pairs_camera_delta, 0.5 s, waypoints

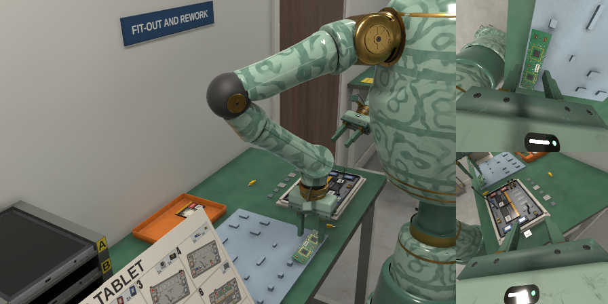R 397 -38 1511, -68 70 -22, -57 -32 76, 50. L 213 212 1109, 4 90 43, -84 -20 50, 45. Base. Camera 717, -5 -91 -41

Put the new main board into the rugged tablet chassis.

R: position x=+0 y=+0 z=+0 rotation rx=+0.1 ry=-0.2 rz=+0.0 | L: position x=+9 y=+9 z=+16 rotation rx=+6.4 ry=-4.4 rz=+8.9 | base forward=+0 left=+0 turn_left=+0.0
